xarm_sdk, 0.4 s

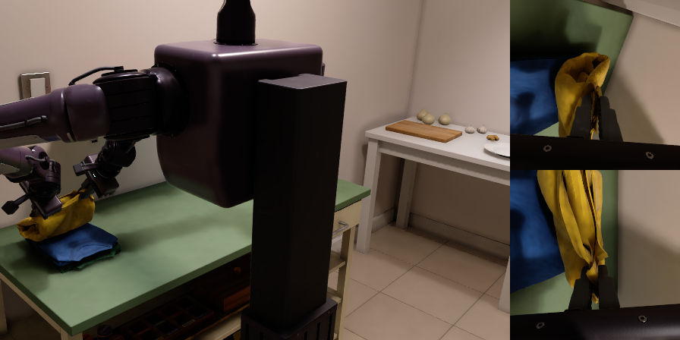R 627 13 937, 70 13 -71, 71 5 71, 7. L 612 154 936, 72 -20 -67, 69 18 70, 8. Base. Camera -623 684 1492, 63 -70 -33, -73 -68 4
right.set_servo_cartesian([626.9, 13.4, 936.7, 135.0, -3.2, 97.6])
right.set_gripper_position(55)
left.set_servo_cartesian([611.6, 153.6, 935.6, 133.7, 15.7, 89.1])
left.set_gripper_position(61)
base.move(0.0, 0.0, 0.0)

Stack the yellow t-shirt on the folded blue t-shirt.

right.set_servo_cartesian([602.7, 9.2, 914.5, 136.6, -5.5, 98.3])
right.set_gripper_position(39)
left.set_servo_cartesian([587.9, 149.4, 914.1, 135.5, 14.6, 90.1])
left.set_gripper_position(40)
